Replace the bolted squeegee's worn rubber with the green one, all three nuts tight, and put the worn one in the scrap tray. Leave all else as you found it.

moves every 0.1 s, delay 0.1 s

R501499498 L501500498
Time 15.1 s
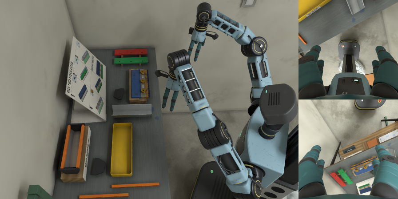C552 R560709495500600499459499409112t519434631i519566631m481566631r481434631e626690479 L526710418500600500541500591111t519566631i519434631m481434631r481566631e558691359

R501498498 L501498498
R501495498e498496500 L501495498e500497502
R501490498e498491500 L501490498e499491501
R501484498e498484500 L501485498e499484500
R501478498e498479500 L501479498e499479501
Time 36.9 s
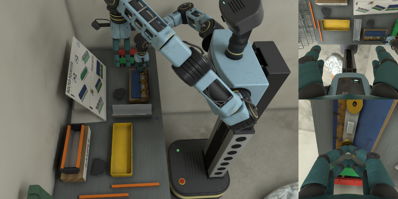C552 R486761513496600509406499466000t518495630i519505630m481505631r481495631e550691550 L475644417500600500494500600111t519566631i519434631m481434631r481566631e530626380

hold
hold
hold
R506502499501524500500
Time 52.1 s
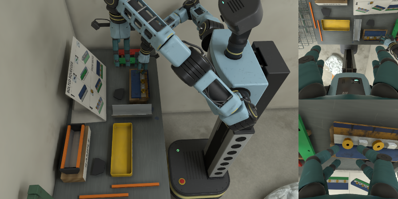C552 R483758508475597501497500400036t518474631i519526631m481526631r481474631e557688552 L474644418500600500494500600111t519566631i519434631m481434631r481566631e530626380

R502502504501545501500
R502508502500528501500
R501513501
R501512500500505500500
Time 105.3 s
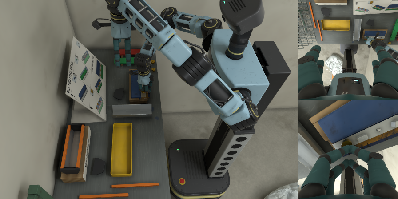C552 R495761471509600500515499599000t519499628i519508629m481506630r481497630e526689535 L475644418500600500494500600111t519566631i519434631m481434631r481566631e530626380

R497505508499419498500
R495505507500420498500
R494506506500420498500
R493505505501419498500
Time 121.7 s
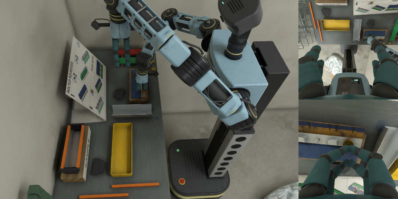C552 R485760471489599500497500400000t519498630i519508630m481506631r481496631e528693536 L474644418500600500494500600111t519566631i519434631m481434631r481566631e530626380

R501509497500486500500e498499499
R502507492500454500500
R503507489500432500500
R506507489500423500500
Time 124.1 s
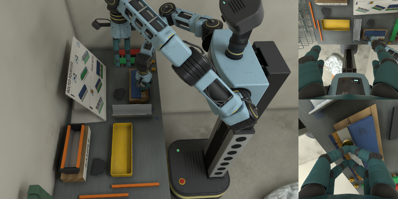C552 R490760475500600509401499513000t519498630i519508630m481506631r481496631e523682535 L475644418500600500494500600111t519566631i519434631m481434631r481566631e530626380

R490506494502419499500
R492506493502423500500
R495506493502444500500
R498506496501468500500
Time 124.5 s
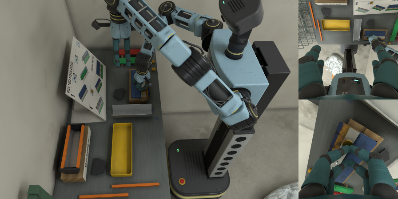C552 R487760474493600507427499432000t519498630i519508630m481506631r481496631e523681535 L474644418500600500494500600111t519566631i519434631m481434631r481566631e530626380

hold
hold
hold
hold
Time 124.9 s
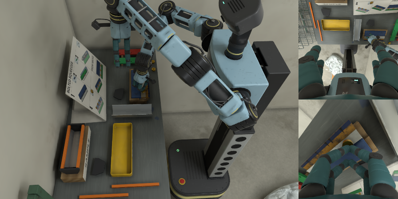C552 R486760473492600505440499420000t519498630i519508630m481506631r481496631e523680535 L475644418500600500494500600111t519566631i519434631m481434631r481566631e530626380

R503500500502513501500t500510494i500481490m500480488r500520487
R505494502503527502500t500497498i500495496m500495495r500504495
R507492502506545504500t500482501i500512501m500513500r500485500
R509491502508556505500t500478502i500518502m500519501r500478501e489500488
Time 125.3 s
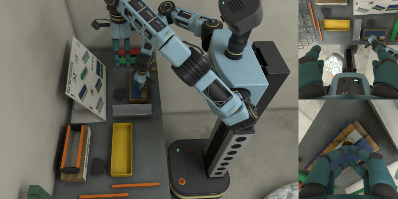C552 R487760474492599508427500431000t519495629i519507629m481507630r481495630e523681534 L474645418500600500494500600111t519566631i519434631m481434631r481566631e530626380

R511493501510564505500e485501483
R511495499511567503500i500511501
R510497498509570501500
R509499497506571500500
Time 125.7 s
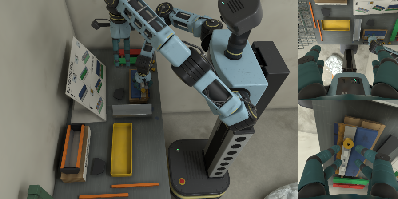C552 R490758475500597522400501495034t519475631i519525631m481524631r481475631e518682529 L474644418500600500494500600111t519566631i519434631m481434631r481566631e530626380

R509500496503572500500
R509500495501572500500
R508500494500572500500
R506500492500573500500e508504509
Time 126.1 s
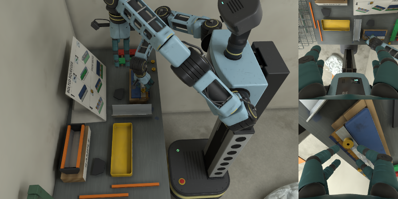C552 R493758473518597518428500570035t519474631i519526631m481525631r481474631e519685529 L474644418500600500494500600111t519566631i519434631m481434631r481566631e530626380

R504501491500573500500
R502500491500573500500
R501500491500572500500
R500500491500572500500
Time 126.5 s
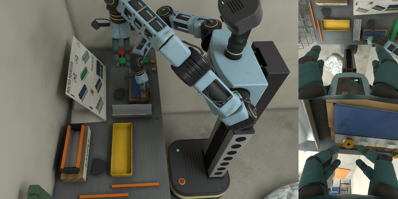C552 R494758470526597499503500600036t519474631i519526631m481526631r481474631e523686533 L474644418500600500494500600111t519566631i519434631m481434631r481566631e530626380

R498500492500573500500
R496500492500573500500
R494500494500573500500e517498515
R494500495500572500500e516496514
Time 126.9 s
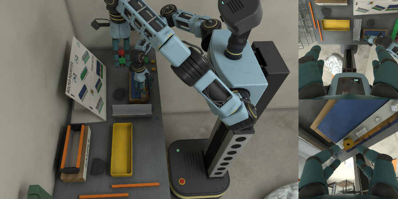C552 R493758468517597481575500566036t519474631i519526631m481526631r481474631e529686539 L474644418500600500494500600111t519566631i519434631m481434631r481566631e530626380

R493500496500572500500
R493500498500572501500
R493500499500572501500
R493500501499570501500
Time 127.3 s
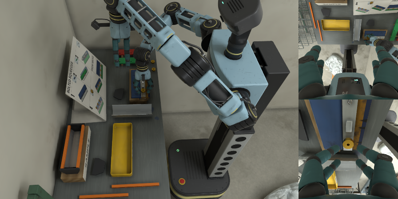C552 R489758467497597475600500490036t519474631i519526631m481526631r481474631e533686542 L474644418500600500494500600111t519566631i519434631m481434631r481566631e530626380

R495501501499559500500
R496503502499546500500
R498509501500528500500
R500514500
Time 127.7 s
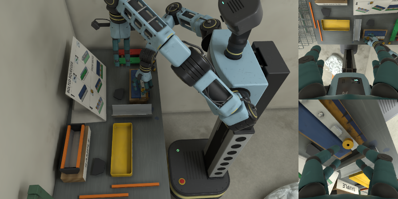C552 R487759468483597481574500432036t519474631i519526631m481526631r481474631e534688542 L474644418500600500494500600111t519566631i519434631m481434631r481566631e530626380

R501513500500505500500
hold
hold
hold
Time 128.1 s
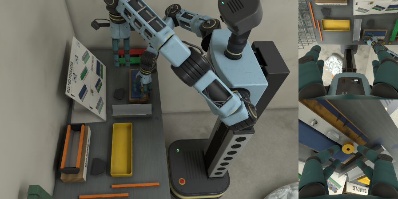C552 R487763468481597482568500427036t519474631i519526631m481526631r481474631e534689542 L474644418500600500494500600111t519566631i519434631m481434631r481566631e530626380

hold
Rt500511500i500488500m500489500r500512500
Rt500504499i500495499m500495499r500506499
Rt500504500i500496500m500496500
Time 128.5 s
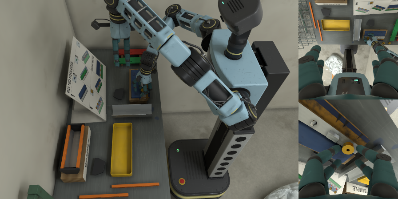C552 R487763468481597482568500427024t519480631i519520631m481520631r481480631e534689542 L474644418500600500494500600111t519566631i519434631m481434631r481566631e530626380

Ri500495500m500495500r500505500
Rt499500500i500496500m500496500
Ri500500501m500496500
Rt500506498i500494498m500495498r500505498
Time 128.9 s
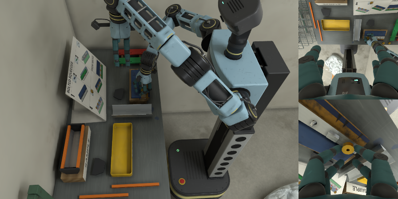C552 R487763468481597482568500427023t518480631i519519632m481516631r481484631e534689542 L474644418500600500494500600111t519566631i519434631m481434631r481566631e530626380

Rt500511497i500486495m500488495r500511495
R503500498500487500500t500514495i500480491m500483492r500516492
R506499496500464500500m500487494e498494500
R508499495500442500500t500514495i500479491m500491496r500509496e496493499
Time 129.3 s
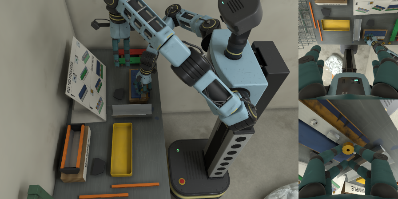C552 R488763467484597480577500436019t518482630i519517631m481506627r481494627e534689542 L474645418500600500494500600111t519566631i519434631m481434631r481566631e530626380

R509499496500430500500i500480492e492493496
R510499497500425500500
R510499499500424500500
R510499501500423500500
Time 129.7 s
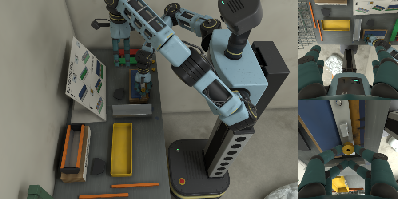C552 R491763467503597475599500512019t518483630i519518631m481506627r481494627e531687540 L474644418500600500494500600111t519566631i519434631m481434631r481566631e530626380

R509499503500423500500
R508499505499423500500
R507499506500424500500e479498481
R505499507500424500500
